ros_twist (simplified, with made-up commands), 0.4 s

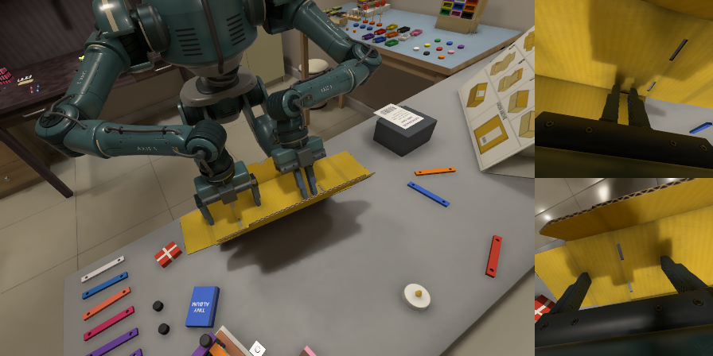R 479 -105 720, 1 0 -100, -2 100 0, 109. L 515 76 729, 46 2 -89, -4 100 0, 14. Base. Camera 873 -94 1198, -68 15 -72, 35 93 -14

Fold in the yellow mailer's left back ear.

right_twist: {linear: {x: 0.000, y: 0.000, z: 0.000}, angular: {x: 0.00, y: 0.00, z: 0.00}}
right_gripper: {position: 0.110}
left_twist: {linear: {x: -0.092, y: 0.030, z: 0.068}, angular: {x: -0.03, y: 0.25, z: 0.00}}
left_gripper: {position: 0.014}
cmd_vel: {linear: {x: 0.000, y: 0.000}, angular: {z: 0.000}}
